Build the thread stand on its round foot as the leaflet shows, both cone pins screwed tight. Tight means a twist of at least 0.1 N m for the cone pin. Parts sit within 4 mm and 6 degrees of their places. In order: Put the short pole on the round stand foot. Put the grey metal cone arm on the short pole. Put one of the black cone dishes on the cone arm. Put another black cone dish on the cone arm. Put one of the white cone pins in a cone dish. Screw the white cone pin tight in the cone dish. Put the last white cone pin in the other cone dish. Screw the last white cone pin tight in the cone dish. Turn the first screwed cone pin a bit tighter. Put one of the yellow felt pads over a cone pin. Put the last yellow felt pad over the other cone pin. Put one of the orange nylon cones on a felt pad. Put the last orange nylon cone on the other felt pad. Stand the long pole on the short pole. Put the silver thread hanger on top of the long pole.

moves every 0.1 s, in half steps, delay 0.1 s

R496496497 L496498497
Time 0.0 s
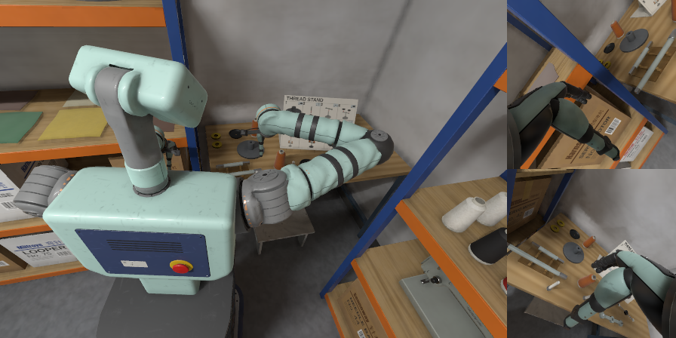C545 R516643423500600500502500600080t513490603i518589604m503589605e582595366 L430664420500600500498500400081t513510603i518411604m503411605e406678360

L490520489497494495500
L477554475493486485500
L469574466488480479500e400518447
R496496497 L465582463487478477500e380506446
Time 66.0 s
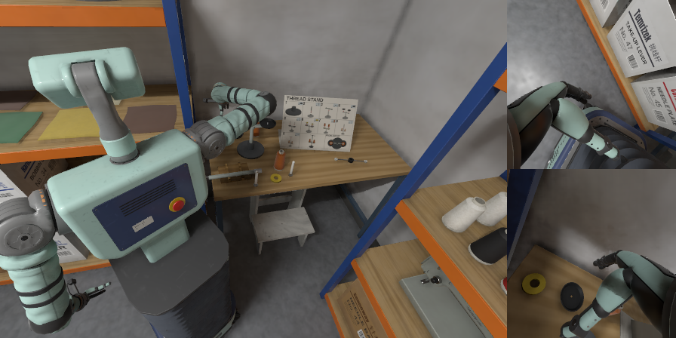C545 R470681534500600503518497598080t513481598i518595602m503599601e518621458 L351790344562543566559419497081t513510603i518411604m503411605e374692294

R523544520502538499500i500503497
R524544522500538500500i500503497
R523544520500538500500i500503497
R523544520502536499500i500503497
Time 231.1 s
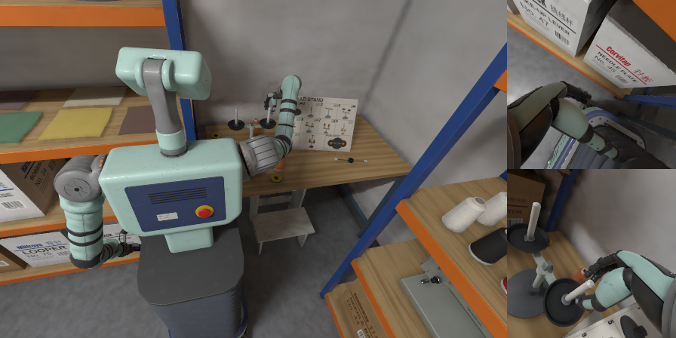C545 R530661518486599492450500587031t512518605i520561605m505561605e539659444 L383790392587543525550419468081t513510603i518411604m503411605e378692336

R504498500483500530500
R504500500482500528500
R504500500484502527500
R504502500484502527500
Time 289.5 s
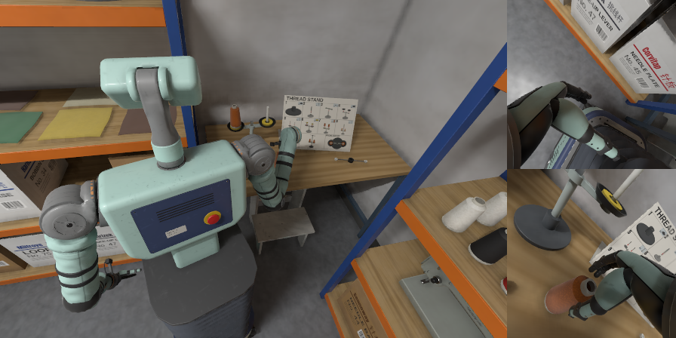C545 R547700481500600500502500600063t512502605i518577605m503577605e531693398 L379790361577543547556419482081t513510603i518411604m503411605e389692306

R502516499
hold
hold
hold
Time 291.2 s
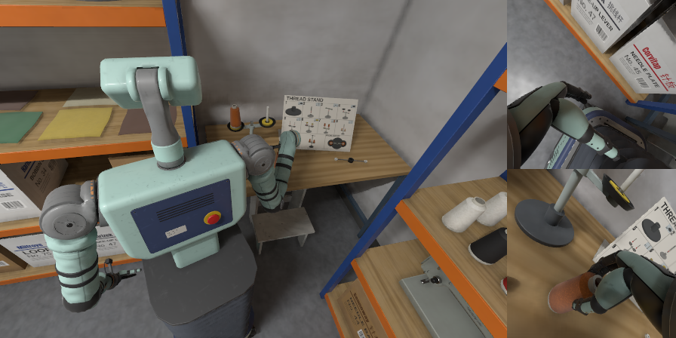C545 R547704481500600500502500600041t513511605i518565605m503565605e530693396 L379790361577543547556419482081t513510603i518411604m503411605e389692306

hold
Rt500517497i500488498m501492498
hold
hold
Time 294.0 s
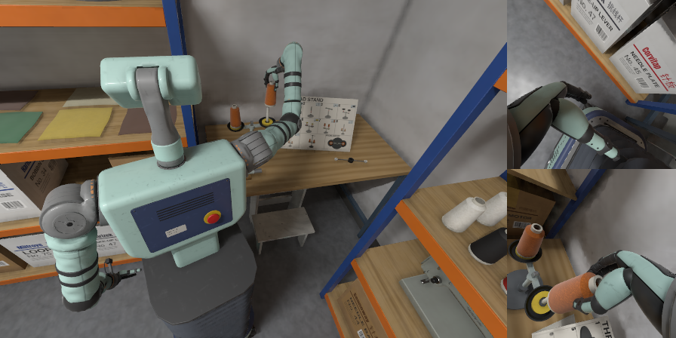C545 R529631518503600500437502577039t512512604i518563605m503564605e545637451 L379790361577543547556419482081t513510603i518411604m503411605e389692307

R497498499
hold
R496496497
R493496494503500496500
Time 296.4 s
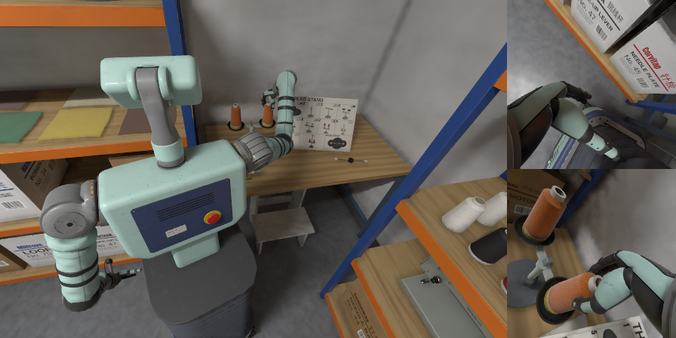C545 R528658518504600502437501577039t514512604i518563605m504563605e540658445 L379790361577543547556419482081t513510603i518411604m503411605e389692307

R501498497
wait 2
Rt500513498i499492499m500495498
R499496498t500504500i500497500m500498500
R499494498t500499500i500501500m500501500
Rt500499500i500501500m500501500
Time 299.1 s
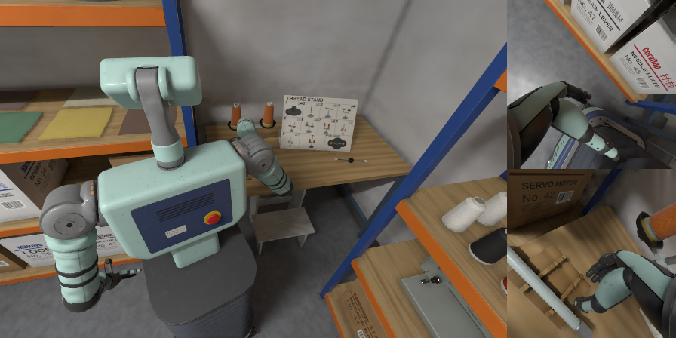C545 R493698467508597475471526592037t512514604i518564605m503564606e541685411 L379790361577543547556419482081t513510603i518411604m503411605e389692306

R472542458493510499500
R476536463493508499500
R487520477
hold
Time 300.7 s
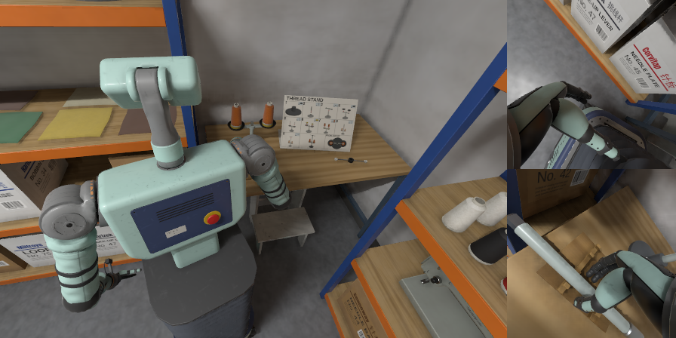C545 R487718458507595470478531592037t512514604i518564605m503564606e538690398 L379790361577543547556419482081t513510603i518411604m503411605e389692307

hold
hold
Rt500503500i500497500m500497500
Rt500505500i500495500m500495500
Rt500505500i500495500m500494500
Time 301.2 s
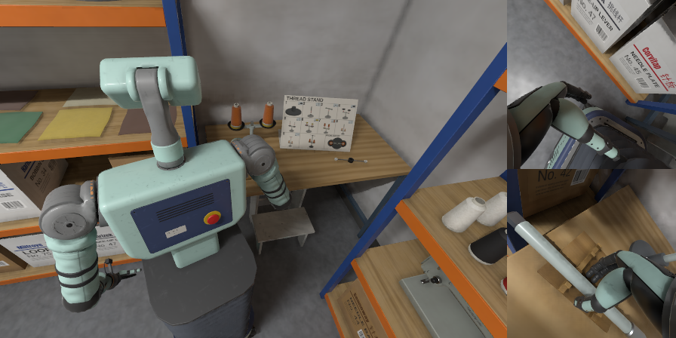C545 R487719458507595470477531592035t513515604i518563605m503563606e539690398 L379790361577543547556419482081t513510603i518411604m503411605e389692307

Rt500505500i500495500m500494500
Rt500504500i500495500m500494500
Rt500504500i500495500m500494500
Rt500504500i500495500m500494500
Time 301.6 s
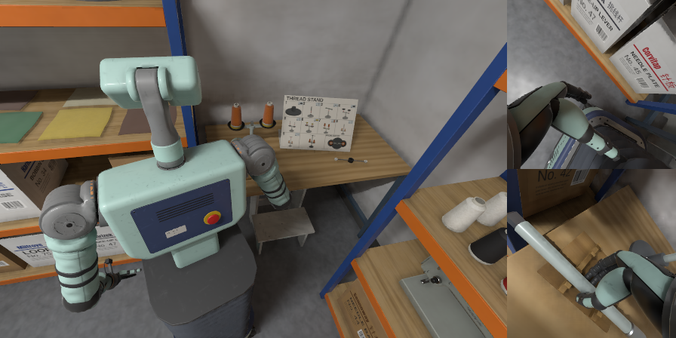C545 R487719458507595470477531592022t513521605i518556605m503555606e539690398 L379790361577543547556419482081t513510603i518411604m503411605e389692307

Rt500505500i500495500m500494500
Rt500499500i500495500m500499499
Rt500501500i500498500m500498499
Rt501509498i500496499m500496499
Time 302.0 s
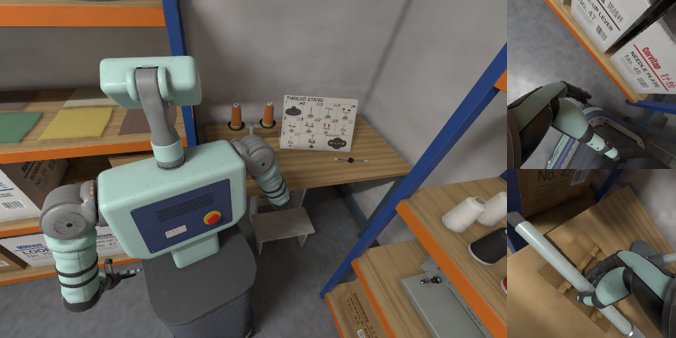C545 R487719458507595470477531592018t513522605i518552606m503552606e539690398 L379790361577543547556419482081t513510603i518411604m503411605e389692307

Rt501517495i499493497m500494498
Rt502520493i499490496m500493497
hold
Ri500489496m501492497
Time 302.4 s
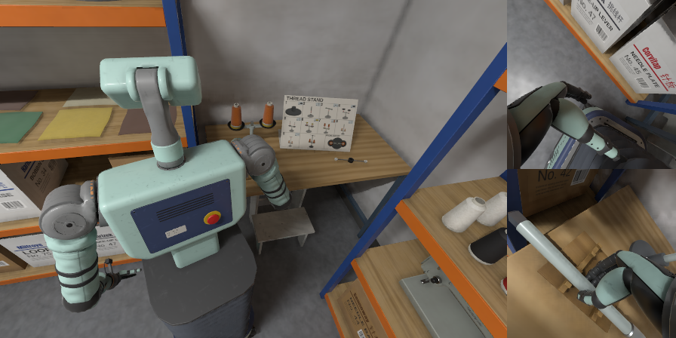C545 R487719458507595470477531592014t513525604i517551605m503551606e539690398 L379790361577543547556419482081t513510603i518411604m503411605e389692307

hold
hold
R500470500
R500442500
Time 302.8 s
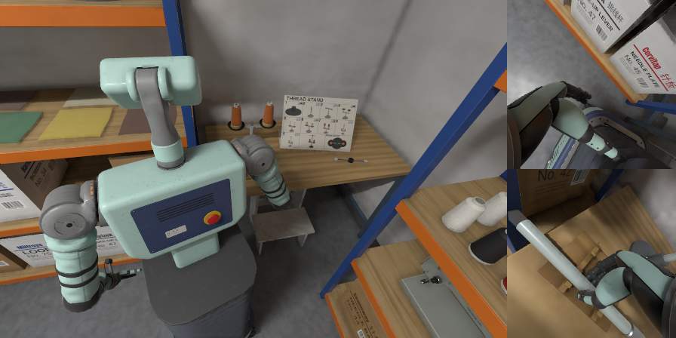C545 R487718458507595470478531592014t513525604i518551605m504551606e539690398 L379790361577543547556419482081t513510603i518411604m503411605e389692307

R503428505504504503500
R507420515506508508500
R512430521511514515500e496500511
R516446526515520522500
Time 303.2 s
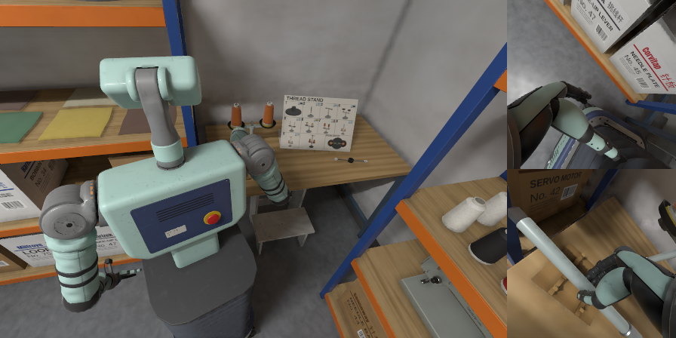C545 R488703460501596474480526595014t513525604i518551605m504551606e537689403 L379790361577543547556419482081t513510603i518411604m503411605e389692307

R516454526515522524500
R517454527517522523500
R515454528519522522500
R514456526517522523500
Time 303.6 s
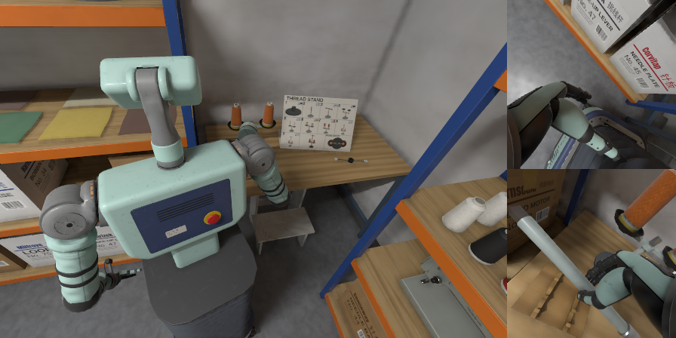C545 R491693467481597487493511599014t513525604i518551605m504551606e538689401 L379790361577543547556419482081t513510603i518411604m503411605e389692307

R517456527517524523500
R517456527517524523500
R514456526518522525500
R514456526520522524500
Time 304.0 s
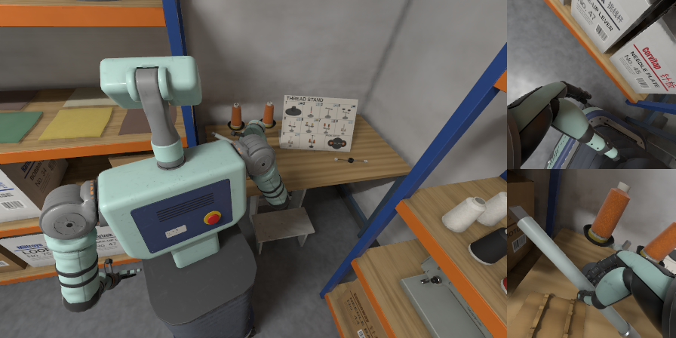C545 R494684474463593505510499599014t513525604i518551605m504551606e536690399 L379790361577543547556419482081t513510603i518411604m503411605e389692307

R514456526519522522500
R514456526517522523500
R513458527517522523500e468512497
R513458527517522523500
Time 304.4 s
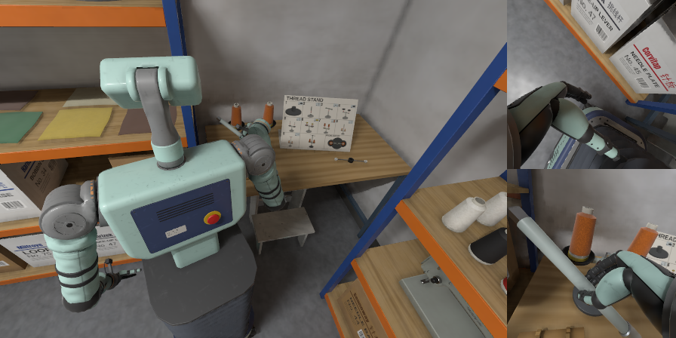C545 R497674481450583524528489595014t513525604i518551605m504551606e533692398 L379790361577543547556419482081t513510603i518411604m503411605e389692307

R513458527518524525500
R514458526520524524500
R513456527519522522500t501518495m500491496e477506506
R513458527517522523500e495500509
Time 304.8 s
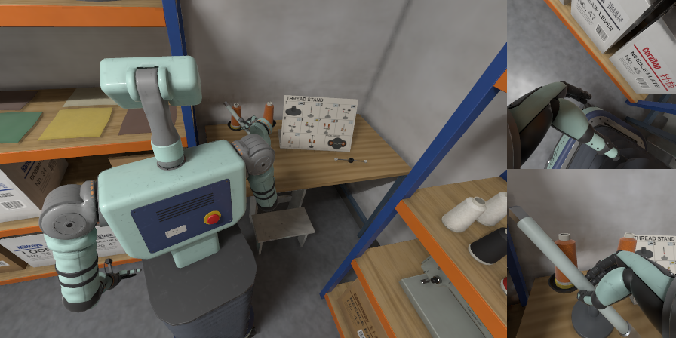C545 R500665488442568545546482587014t513525604i518551605m504551606e525694398 L379790361577543547556419482081t513510603i518411604m503411605e389692307

R513458527518524525500e489500510
R513456527518524525500e487500510
R511458528517522523500e489500514
R511458528517522523500e479502516
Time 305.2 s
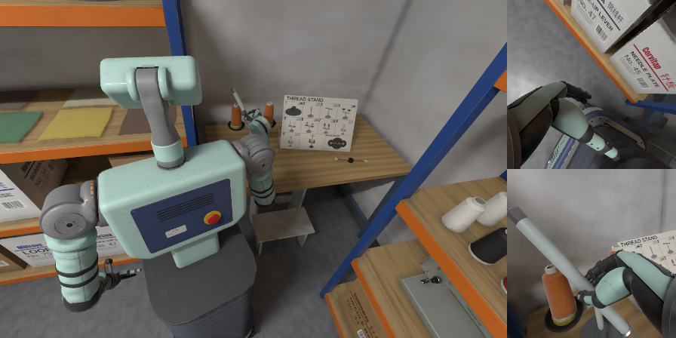C545 R502656495440550563564482575014t513524605i518551605m504551606e523694401 L379790361577543547556419482081t513510603i518411604m503411605e389692307

R512458525518522525500e482500517
R510458526520524524500e481498520
R511458528519524522500e482496524
R511458528517522523500e478496528
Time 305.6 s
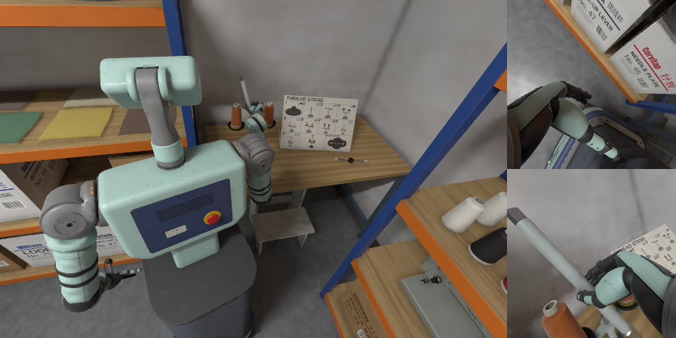C545 R505647502446530578578485560014t513524605i518551605m504551606e520694405 L379790361577543547556419482081t513510603i518411604m503411605e389692306

R511458528518522525500e479494530
R509460529518522525500e472492531
R509458529517522523500e470490534
R511464528515522522500e476488533
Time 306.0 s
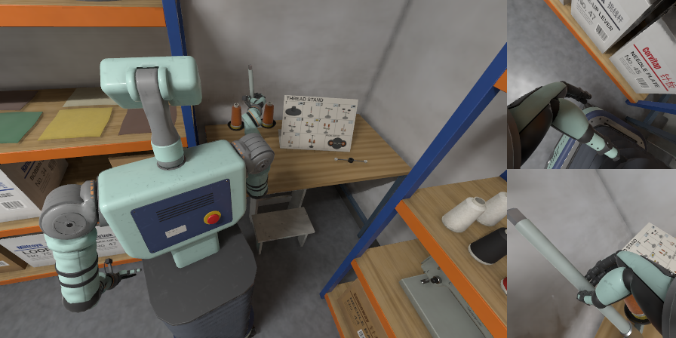C545 R508637510456510589589493545014t513524605i518551605m504551606e515692412 L379790361577543547556419482081t513510603i518411604m503411605e389692306

R509490520510514513500
R504514509
R503514501
hold
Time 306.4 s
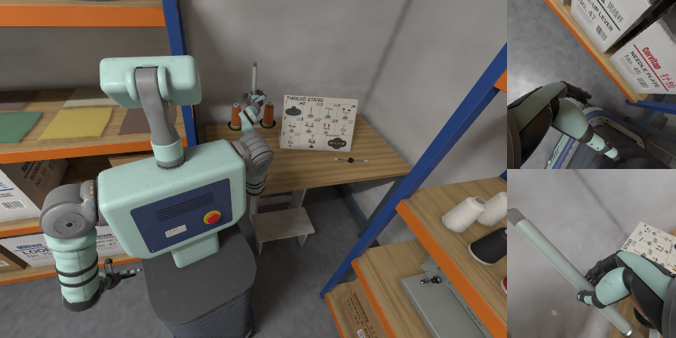C545 R509637514463501593593498537014t513524605i518551605m504551606e512691415 L379790361577543547556419482081t513510603i518411604m503411605e389692307

hold
hold
R499504498496498502500
R501510497494498505500
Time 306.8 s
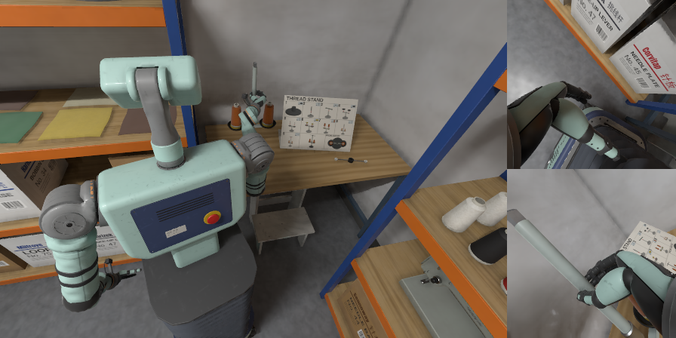C545 R509637514463501593593498537014t513524605i518551605m504551606e512691415 L379790361577543547556419482081t513510603i518411604m503411605e389692307

R501508497495498504500
R501506497
R501506497t503519493
R501506497
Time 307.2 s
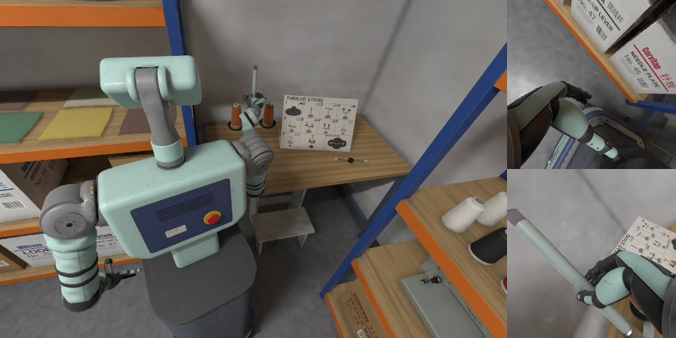C545 R509640514461503592592501539014t513524605i518551605m504551606e512692414 L379790361577543547556419482081t513510603i518411604m503411605e389692307

R501510497e515502493
R501516497e522502490
R501518497e521502488
R501518497e518502487
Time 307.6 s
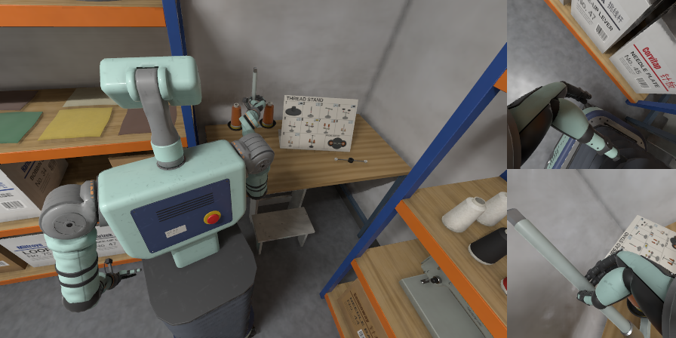C545 R509644514462503592592501538014t513524604i518551605m504551606e515693411 L379790361577543547556419482081t513510603i518411604m503411605e389692307

R501518497e512504488
R501516497e504504489
R501510497e501502493
hold
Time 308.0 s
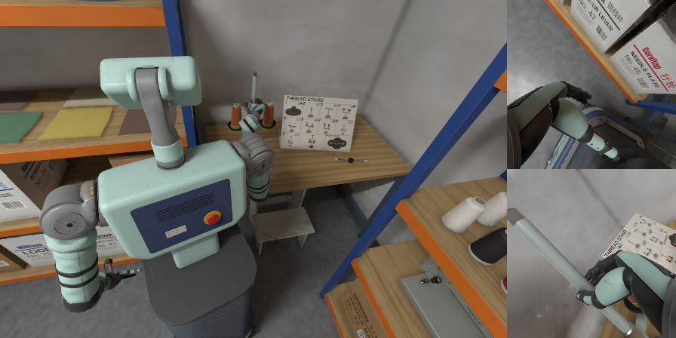C545 R509648514461503592592501539014t514524604i518551605m504551606e517693409 L379790361577543547556419482081t513510603i518411604m503411605e389692306

hold
hold
R501502502t500514496i499492497m500494497
Rt500505499i500497499m500498499
R502500499t500499500i500501500m500501500
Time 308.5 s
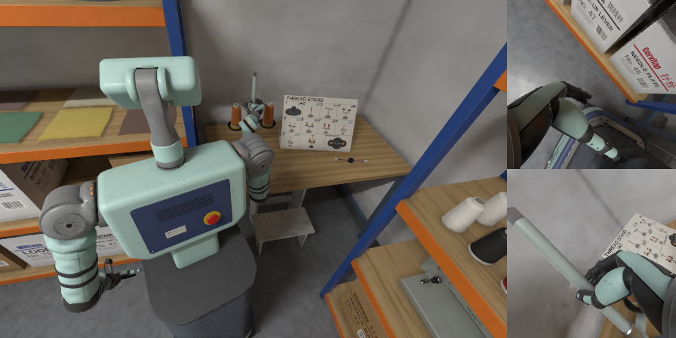C545 R509648514461503592592501539014t514524604i518551605m504551606e517693408 L379790361577543547556419482081t513510603i518411604m503411605e389692306

R502498499t500499500i500501500m500501500
Rt500498500i500502500m500502500
R503496496t500498500i500502500m500502500
R510492478t499495500i500506500m500507500
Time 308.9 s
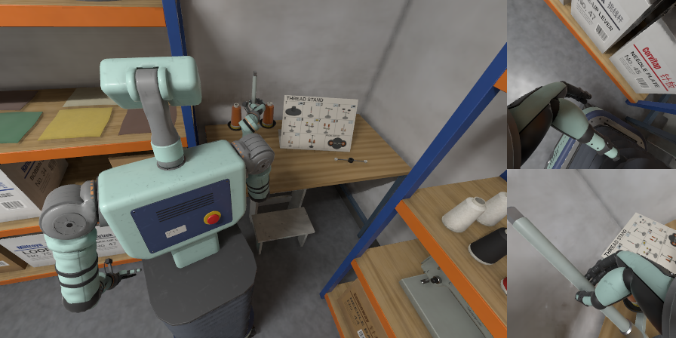C545 R509648514461503592592501539019t515522605i519553605m504553606e517693409 L379790361577543547556419482081t513510603i518411604m503411605e389692306

R516488459t499490500i500511500m500512499
R523482454t499490500i499512500m500512499
R523478459502498499500e528500476
R518474476504494500500t499497500
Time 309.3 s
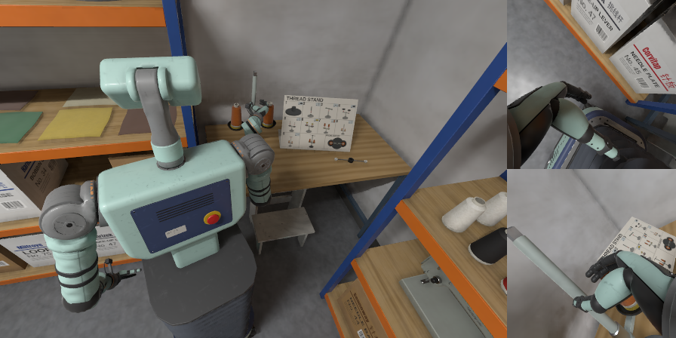C545 R513645506461503592592501539040t513513605i518565605m504565605e519694404 L379790361577543547556419482081t513510603i518411604m503411605e389692306

R511472495505492502500i500502500
R505482502
R503492501
hold
